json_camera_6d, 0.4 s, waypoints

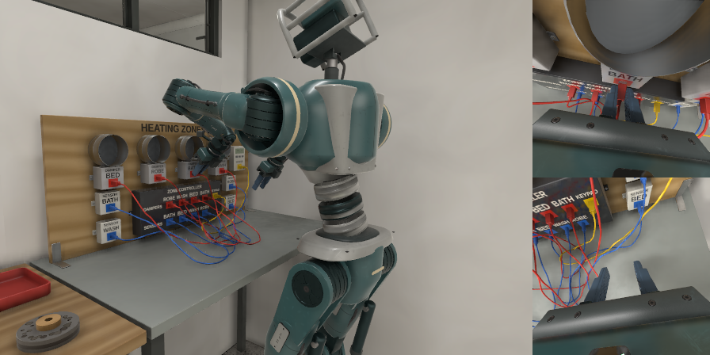R -30 35 1371, -49 76 42, 56 -9 83, 44. L -272 -21 1312, -59 64 49, 57 -9 82, 14. Base. Camera 1188, 2 -99 -13
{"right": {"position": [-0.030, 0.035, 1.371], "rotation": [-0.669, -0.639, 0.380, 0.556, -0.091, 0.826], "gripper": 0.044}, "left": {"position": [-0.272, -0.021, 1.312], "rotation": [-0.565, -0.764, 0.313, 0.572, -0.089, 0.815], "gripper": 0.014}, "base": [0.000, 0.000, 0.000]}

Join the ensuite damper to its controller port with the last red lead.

{"right": {"position": [-0.031, 0.036, 1.372], "rotation": [-0.670, -0.637, 0.381, 0.556, -0.091, 0.826], "gripper": 0.044}, "left": {"position": [-0.283, -0.021, 1.320], "rotation": [-0.552, -0.778, 0.299, 0.568, -0.089, 0.818], "gripper": 0.000}, "base": [0.000, 0.000, 0.000]}
